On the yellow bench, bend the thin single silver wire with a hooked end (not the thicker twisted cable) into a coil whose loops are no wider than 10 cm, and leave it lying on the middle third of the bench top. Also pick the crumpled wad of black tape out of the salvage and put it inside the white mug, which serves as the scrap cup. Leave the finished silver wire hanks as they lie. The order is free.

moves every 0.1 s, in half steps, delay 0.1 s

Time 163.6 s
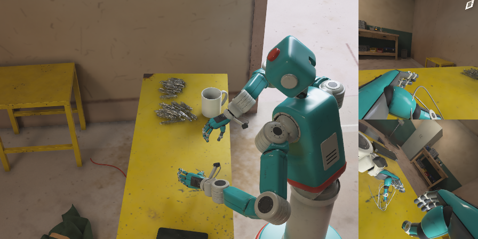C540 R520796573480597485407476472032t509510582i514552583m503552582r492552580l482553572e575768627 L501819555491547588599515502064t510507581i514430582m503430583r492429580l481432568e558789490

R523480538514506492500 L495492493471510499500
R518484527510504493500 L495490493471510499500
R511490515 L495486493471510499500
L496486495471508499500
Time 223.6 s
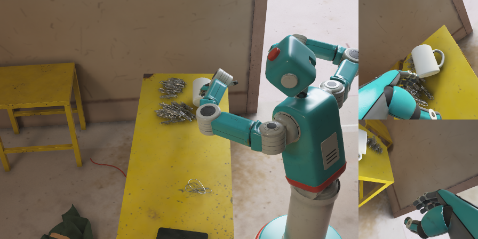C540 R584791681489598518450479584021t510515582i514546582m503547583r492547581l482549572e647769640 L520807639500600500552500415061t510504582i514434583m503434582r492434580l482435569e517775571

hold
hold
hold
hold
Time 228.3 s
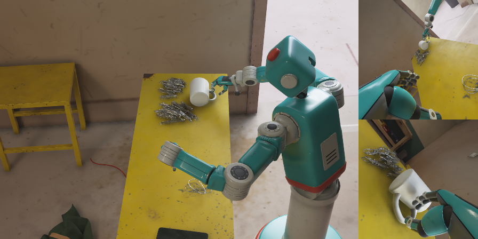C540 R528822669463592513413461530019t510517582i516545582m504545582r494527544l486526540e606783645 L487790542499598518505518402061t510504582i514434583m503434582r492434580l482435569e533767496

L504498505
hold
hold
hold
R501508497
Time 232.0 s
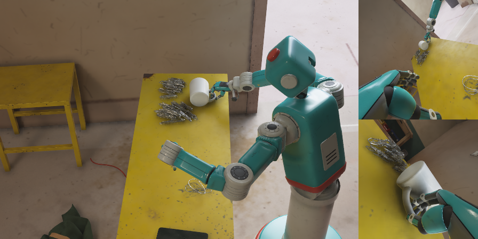C540 R525830671463592513413461530004t510522582i517536582m503535583r494527540l486526536e600783643 L487790543499598518505518402061t510504582i514434583m503434582r492434580l482435569e533767496

hold
hold
hold
R505502491499502498500
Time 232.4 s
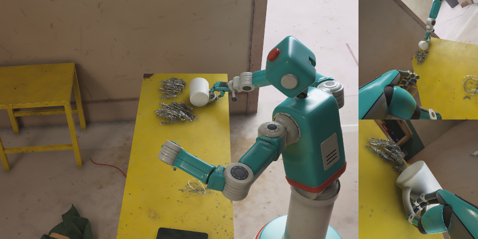C540 R525830671463592513413461530004t510522582i517536582m505535583r494527538l486526535e599783643 L487790543499598518505518402061t510504582i514434583m503434582r492434580l482435569e532767496

R506498489499506498500
R509498485499512498500
R510498483499518498500
R510498483498522496500
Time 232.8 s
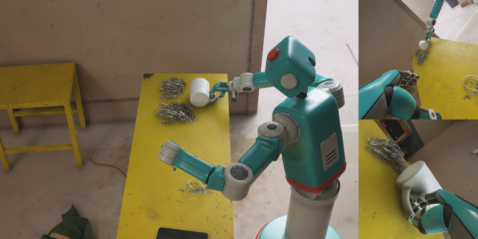C540 R526830669465592514414462534004t510522582i517536582m505534583r494527538l486526535e602787642 L487790543499598518505518402061t510504582i514434583m503434582r492434580l482435569e532767496

R510498483498524496500
R509498481498526496500t502523489i496490496m498488492r500501499l500501499
R508496479498528496500e497512493
R504496474497528497500e485478506
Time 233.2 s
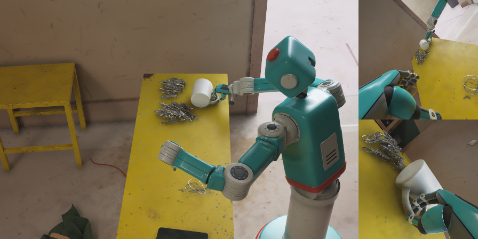C540 R528830666470594519420465549004t510521582i517536582m505535583r494527538l486526534e605793641 L487790543499598518505518402061t510504582i514434583m503434582r492434580l482435569e533767496

R505498476497528497500e472442516
R509498481497528499500e472448512
R508498483497528499500e478482499
R507500480497530497500
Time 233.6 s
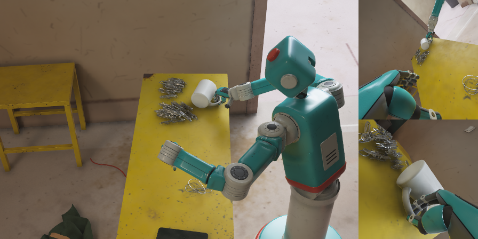C540 R529829662476594523431467565004t510521582i515536583m504535583r494527537l486527534e602786643 L487790543499598518505518402061t510504582i514434583m503434582r492434580l482435569e533767496

R503500477497530497500
R502498475497530497500
R502498473495530498500e468500485
R502500473495528498500e463492485
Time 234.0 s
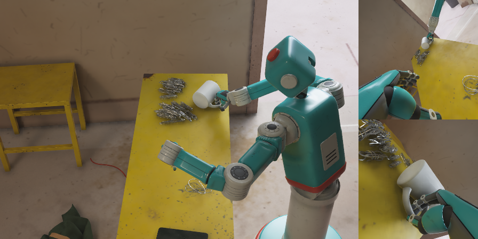C540 R529829657483595526446469579004t510521582i515536583m504535583r494527537l486527534e597787641 L487790543499598518505518402061t510504582i514434583m503434582r492434580l482435569e533767496

R501500476497526497500e463490485
R500498478497524497500t502523489i499491496m499487492r499501499l500501500e465490484
R500498480496522500500e467490484
R500498485497516499500e475490487
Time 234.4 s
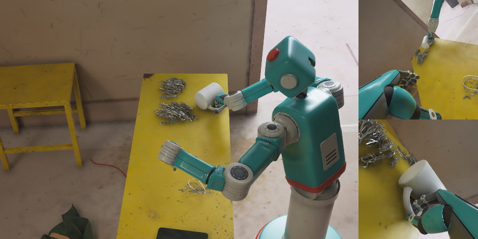C540 R529829652490596526462473588004t510521582i515536583m504534582r494528537l486527534e591785638 L487790543499598518505518402061t510504582i514434583m503434582r492434580l482435569e533767496

R500500489497512499500e480494489
hold
R503498497
Rt500524488i498492496
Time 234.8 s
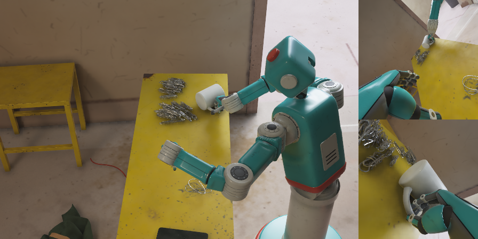C540 R529829650492597525470474592004t510521582i516536583m504534582r493528537l486528534e587783636 L487790543499598518505518402061t510504582i514434583m503434582r492434580l482435569e533767496

hold
hold
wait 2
R505500502
hold
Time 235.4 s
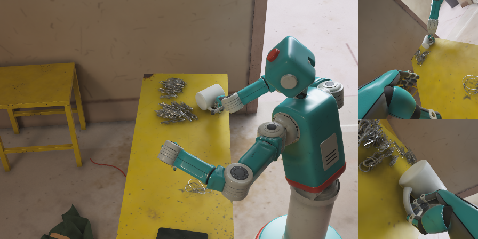C540 R529829650492597525470474592004t510521582i516536582m504534582r493528537l486528534e587783636 L487790543499598518505518402061t510504582i514434583m503434582r492434580l482435569e533767496

hold
hold
Rt500513495i499496498m499493496
R504498498t500501500i500500501m500499500
Rt500498500i500502500m500502500e495494498
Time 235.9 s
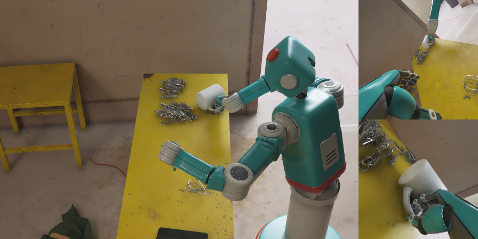C540 R529830650492597525470474592005t510520582i516536582m503534582r493528537l486528534e587783636 L487790543499598518505518402061t510504582i514434583m503434582r492434580l482435569e533767496

Rt500496500i500504500m501504500
Rt500496499i500506499m500509499r500500501l500500501
Rt500497500i500507500m500510500r500499504l500499503
Rt500501500i500504500m501509500r500499503l500499502
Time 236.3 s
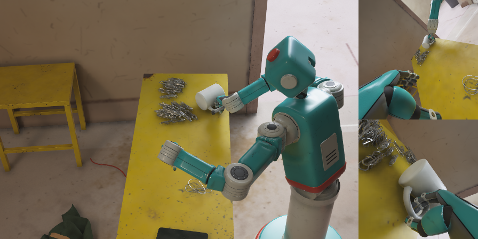C540 R529829650492597525470474592014t510516582i516541582m504540582r493528537l485528534e587782637 L487790543499598518505518402061t510504582i514434583m503434582r492434580l482435569e533767496

Rm501507500r500499504l501498503
R504498498r500499503l500500502
Rm500502500r500499503l500500502
R505492496r500500501l500500501e496492500
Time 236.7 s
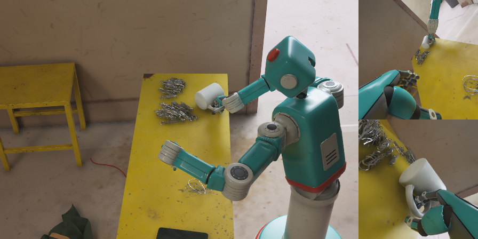C540 R530829650492597525470474592018t510518582i516545582m505548582r493527542l486526537e587782637 L487790543499598518505518402061t510504582i514434583m503434582r492434580l482435569e533767496

R507486495m500499501r500500501e498488501
R507480497497502503500m500498501
R509474496491504508500m500497500l500500501
R514470496481506512500m500497500
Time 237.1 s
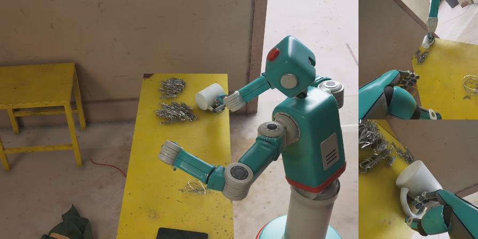C540 R530827649491597523471475593017t510518582i516544582m504547583r493526543l486526538e588780637 L487790543499598518505518402061t510504582i514434583m503434582r492434580l482435569e533767496

R518464497477508516500
R520464500474510520500
R518472507470510521500
R519480514468510522500
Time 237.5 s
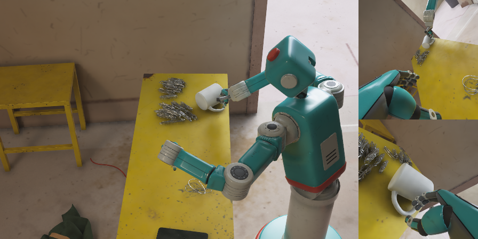C540 R533820649480598507479489597016t510518582i516544582m504544583r493526543l485526539e594777642 L487790543499598518505518402061t510504582i514434583m503434582r492434580l482435569e533767496

R521488519470512521500
R520492522470512521500
R520492522470510521500
R520492522470510521500
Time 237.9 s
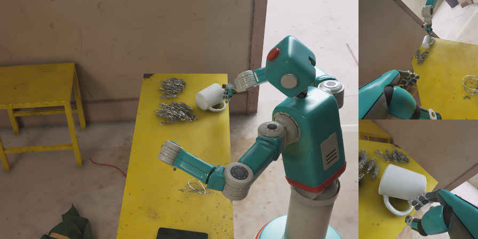C540 R536817652465593488488508599016t510518582i516544582m504544583r493526543l485526539e603777645 L487790543499598518505518402061t510504582i514434583m503434582r492434580l482435569e533767496

R520492522469510520500
R520494522469512520500
R520494522470512521500
R520494522470510521500
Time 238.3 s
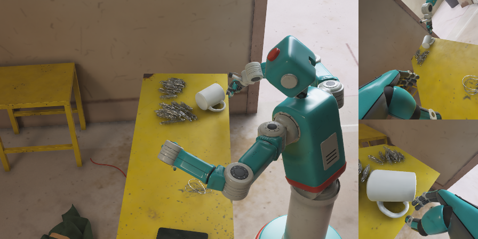C540 R540816657450582472493529596016t510518582i516544582m504544583r493526543l485526539e611778647 L487790543499598518505518402061t510504582i514434583m503434582r492434580l482435569e533767496

R520492522470510521500
R519494520470512521500
R518496521470512521500
R512498519470510521500
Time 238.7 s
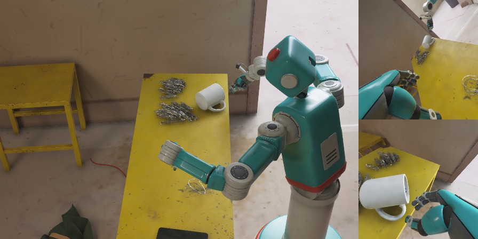C540 R543814661436566460494548588016t510518582i516544582m504544583r493526543l485526539e619779647 L487790543499598518505518402061t510504582i514434583m503434582r492434580l482435569e533767496

R503500518470510521500
R496504517472512521500
R494506516470512521500
R491506515470510521500
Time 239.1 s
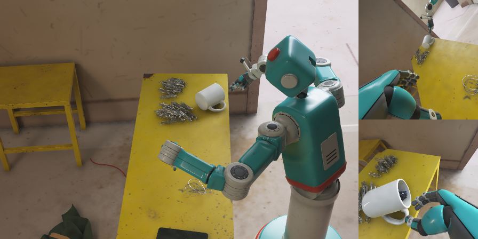C540 R543814665424546453492565576016t510518582i516544582m504544583r493526543l485526539e621781646 L487790543499598518505518402061t510504582i514434583m503434582r492434580l482435569e532767496

R489506515470510521500
R489506515470512521500
R490506513472512521500
R491506510475510517500
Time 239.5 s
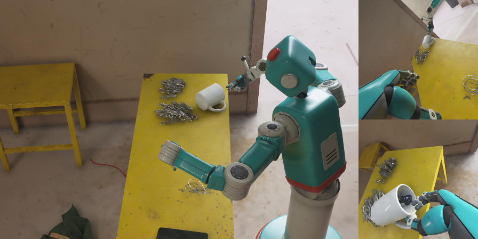C540 R540815668415523452487578561016t510518582i516544582m504544583r493526543l485526539e618786645 L487790543499598518505518402061t510504582i514434583m503434582r492434580l482435569e533767496

R495504509478508516500
R498502505485504511500
hold
R502500499
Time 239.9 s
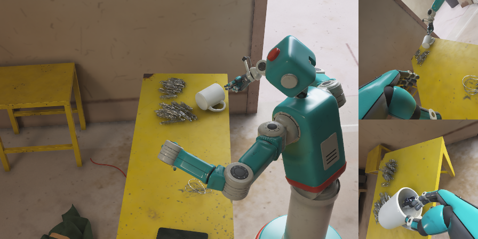C540 R538816670412508454481584550016t510518582i516544582m504544583r493526543l485526539e615789644 L487790543499598518505518402061t510504582i514434583m503434582r492434580l482435569e533767496

hold
hold
R492498492
R483498485500498500500
R477498482
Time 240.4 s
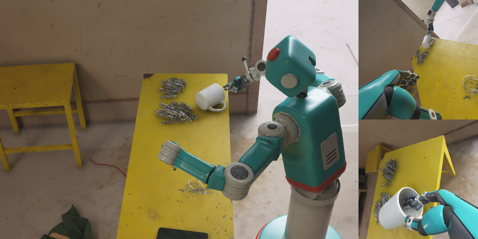C540 R537816669412508454482584550016t510518582i516544582m504544583r493526543l485526539e615790644 L487790543499598518505518402061t510504582i514434583m503434582r492434580l482435569e533767496

R475498482500498500500
R478498483500498500500
R483498485500498500500
R489498489
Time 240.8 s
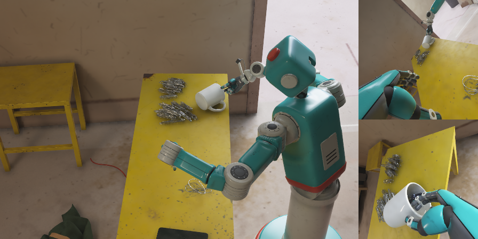C540 R532816666412508452481585550016t510518582i516544582m504544583r493526543l485526539e611790643 L487790543499598518505518402061t510504582i514434583m503434582r492434580l482435569e533767496

R492498492
R496498495
hold
hold
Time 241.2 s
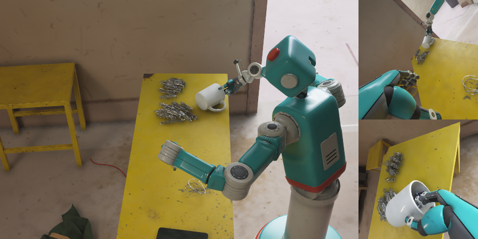C540 R530816665413508452481585550016t510518582i516544582m504544583r493526543l485526539e609790643 L487790543499598518505518402061t510504582i514434583m503434582r492434580l482435569e533767496

hold
hold
hold
R503498497
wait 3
Rt500504500i500496500m500495500
hold
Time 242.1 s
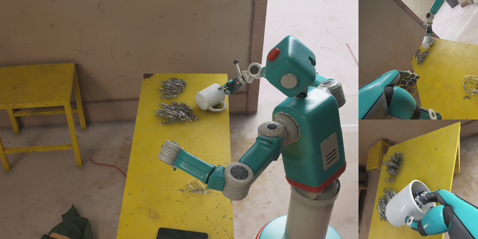C540 R530816665413508452481585550016t510518582i516544582m504544583r493526543l485526539e609790643 L487790543499598518505518402061t510504582i514434583m503434582r492434580l482435569e533767496

Rt500504500m500495500
Rt500504500i500496500m500494500
Rt500504500i500496500m500495500
Rt500504500i500496500m500494500
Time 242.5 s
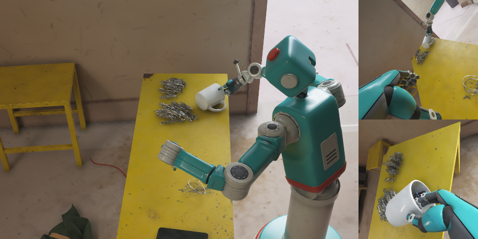C540 R530816665413508452481585550005t510523582i516539583m505537583r493526543l485526539e609790643 L487790543499598518505518402061t510504582i514434583m503434582r492434580l482435569e533767496

Ri499496500
Rt500499500i500496500m500499499
Rt500503499m499497498
Rt502518493i498494497m498491495
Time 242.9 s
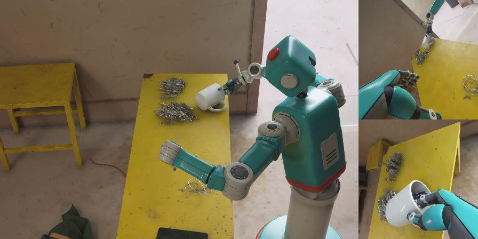C540 R530816665413508452481585550002t510523583i516536583m505535583r493526543l485526539e609790643 L487790543499598518505518402061t510504582i514434583m503434582r492434580l482435569e533767496

Rt504530482i496488493m498485491r500500498l501500499
Rt507536472i495483489m499480486l501500498
R504498498500498500500t507535473
R504498498t506534474r500500498
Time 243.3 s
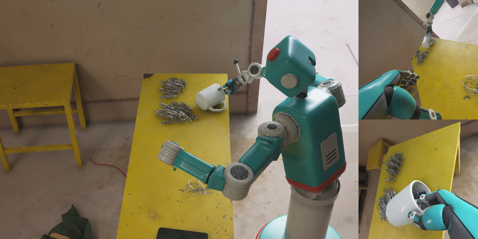C540 R530816665413508452481585550000t510526582i516535582m504534583r493526542l486526538e609790643 L487790543499598518505518402061t510504582i514434583m503434582r492434580l482435569e533767496

Rm498481486l500500498
Rr500500498
hold
hold
R499494498503500497500r500500498l500500499
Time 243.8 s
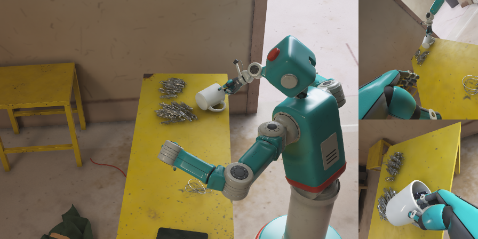C540 R530816665413508451480585550000t510526582i516535582m504534583r493526539l486526536e609790643 L487790543499598518505518402061t510504582i514434583m503434582r492434580l482435569e533767496

R496490495507498491500
R491484495512496486500
R490482496513492484500
R485480495516488480500
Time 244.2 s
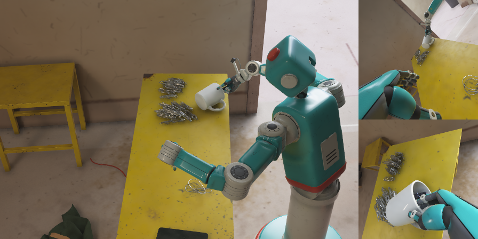C540 R528814664415518450486583554000t510527582i516535582m504534583r493526538l486526535e608787644 L487790543499598518505518402061t510504582i514434583m503434582r492434580l482435569e533767496

R482480494519486479500
R482478494521484478500
R482480494522482480500
R483482492522482480500t505533475i496482489r500501500l500501499
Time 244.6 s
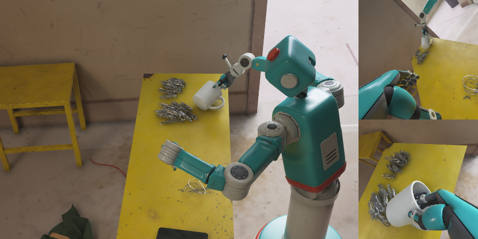C540 R524811663427540445492575565000t511527582i516535582m504534583r493526538l486526535e598780643 L487790543499598518505518402061t510504582i514434583m503434582r492434580l482435569e533767496

R483482490523480482500
R485484489523480484500
R484486487523480484500
R487488486522478484500
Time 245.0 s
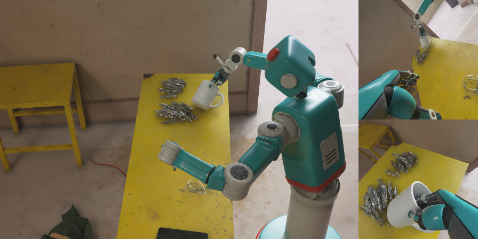C540 R521809662439556443491566575000t511527582i515535582m504533583r493527538l485527534e592776641 L487790543499598518505518402061t510504582i514434583m503434582r492434580l482435569e533767496

R487488486522478486500
R489488485523478488500
R490490482524478490500
R494492481525476492500t503533475m498483487r500501499
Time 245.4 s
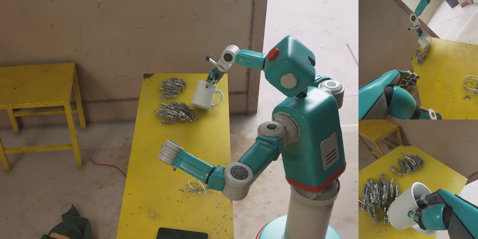C540 R517807659455570445484554583000t511527582i515536582m504533583r493527538l485527534e584772636 L487790543499598518505518402061t510504582i514434583m503434582r492434580l482435569e533767496

R497492482523476492500
R499494483521478493500
R499494483517482495500
R501496487514486498500
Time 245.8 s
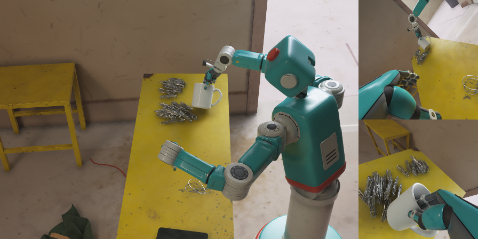C540 R516807656467581451473542587000t511527582i515536582m504533583r493528537l485527534e581771634 L487790543499598518505518402061t510504582i514434583m503434582r492434580l482435569e533767496

R504496490511490500500
R506496493506494500500
hold
hold
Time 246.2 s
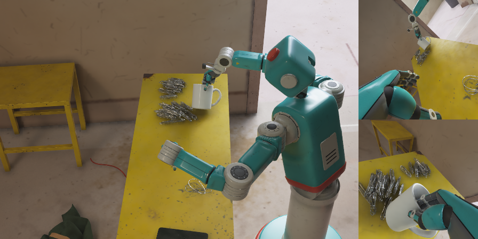C540 R515807655472584455468536587000t511527582i515536582m504533583r493528537l485527534e582770635 L487790543499598518505518402061t510504582i514434583m503434582r492434580l482435569e533767496

hold
hold
Rt502532476m498483488
R507498497
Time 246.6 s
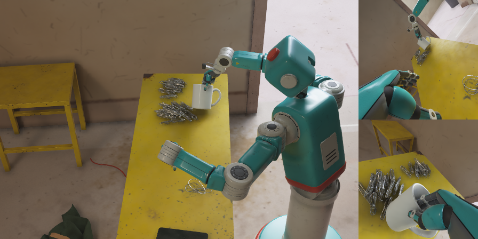C540 R515807655472584455468536587000t511527582i515536582m504533583r493528537l485527534e582770634 L487790543499598518505518402061t510504582i514434583m503434582r492434580l482435569e533767496

hold
hold
hold
R506496493504494498500
